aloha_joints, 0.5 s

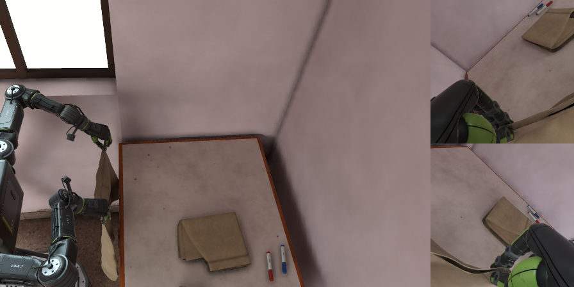R joints 113 24 -101 126 64 -80 99, 411 -6 278, 9 2 -100, 99 15 9, 0, tips 16 39 125, 22 51 126, 8 51 126, -12 47 122, -28 49 110. L joints 81 90 -69 129 75 -63 35, 417 335 281, 10 -2 -99, -98 15 -10, 0, tips 15 -39 125, 22 -51 126, 5 -49 126, -13 -47 122, -28 -49 109. Torso joints 462. Base. Camera 560 -776 1673, 20 61 -77, 98 -17 13
[1.414, 1.565, -1.196, 2.251, 1.303, -1.105, 0.610, 0.00, 0.015, -0.039, 0.125, 0.022, -0.051, 0.126, 0.005, -0.049, 0.126, -0.013, -0.047, 0.122, -0.028, -0.049, 0.109, 1.976, 0.413, -1.756, 2.202, 1.116, -1.400, 1.729, 0.00, 0.016, 0.039, 0.125, 0.022, 0.051, 0.126, 0.008, 0.051, 0.126, -0.012, 0.047, 0.122, -0.028, 0.049, 0.110, 0.462, 0.000, 0.000, 0.000]

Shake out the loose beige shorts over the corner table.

[1.310, 1.446, -1.294, 2.118, 1.131, -0.966, 0.643, 0.00, 0.021, -0.079, 0.103, 0.019, -0.026, 0.114, 0.005, -0.038, 0.120, -0.013, -0.048, 0.122, -0.028, -0.050, 0.109, 1.846, 0.396, -1.868, 2.071, 0.941, -1.290, 1.696, 0.00, 0.021, 0.079, 0.102, 0.019, 0.027, 0.114, 0.005, 0.037, 0.119, -0.012, 0.047, 0.122, -0.028, 0.049, 0.110, 0.461, 0.000, 0.000, 0.000]
